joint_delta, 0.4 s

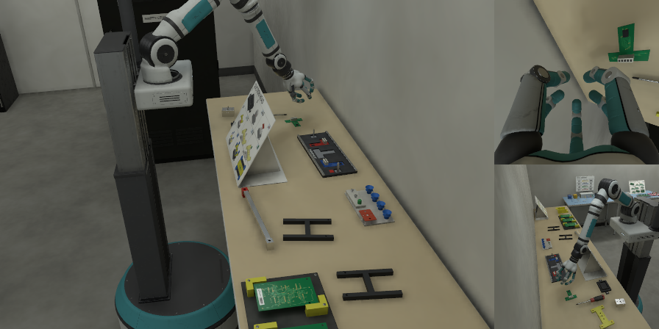R joints -27 50 102 0 -12 -85, 668 307 147, 57 28 -77, -38 92 6, 45, tips 0 -31 146, 29 -9 146, 18 25 146, -18 25 147, -29 -10 146. Torso joints 871. Base. Camera 228 -1739 977, 6 87 -50, 99 -10 -5

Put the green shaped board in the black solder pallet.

R472535373506797412501t500500500i500500500m500500500r500500500l500500500 B500500500
